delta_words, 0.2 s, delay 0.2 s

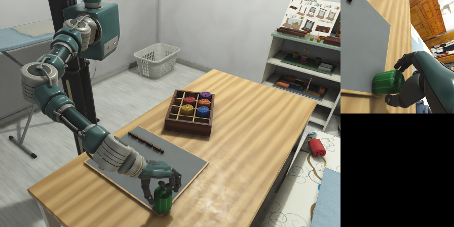R 0 623 502, 25 94 -22, 82 -8 57, 63, tips 15 8 125, 24 86 125, 6 86 126, -10 40 66, -21 39 59. Base. Camera 689, 2 56 83, 100 -4 0

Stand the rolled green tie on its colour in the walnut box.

R down 3 tipaway 0 close 9t501508500i497493500m498493500r500500500l500500500 B500500500
